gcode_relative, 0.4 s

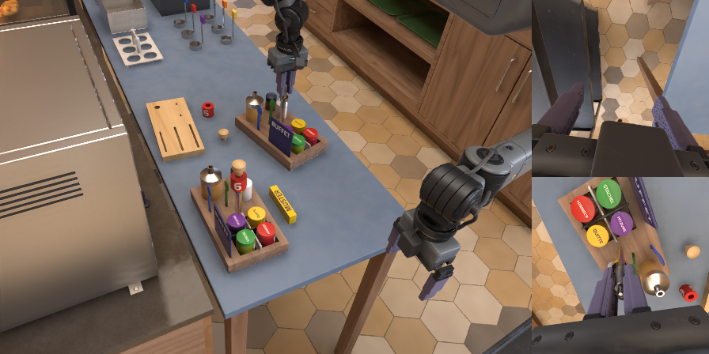R 230 -318 167, 0 -1 -100, 100 5 0, 14. L 255 298 179, 0 0 -100, 0 -100 0, 94. Base. Camera 698 591 851, -30 -64 -71, -92 38 5

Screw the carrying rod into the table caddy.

T1 G91 G1 X0.6 Y-0.6 Z-7.2 A0.0 B0.0 C0.0 S0.1
